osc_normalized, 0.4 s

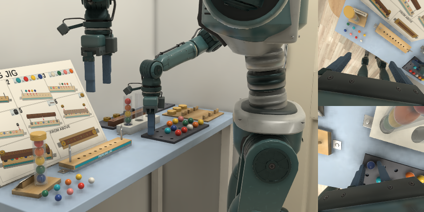R 345 -242 27, 0 0 -100, 14 -99 0, 35. L 399 122 250, 0 0 -100, 0 -100 0, 110. Base. Camera 48 1101 431, 19 -95 -23, -98 -20 0

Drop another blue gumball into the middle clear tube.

[0.005, 0.001, -0.003, 0.000, 0.004, -0.003, 0.69, 0.000, 0.000, 0.000, 0.000, 0.000, 0.000, -1.00, 0.000, 0.000, 0.000]
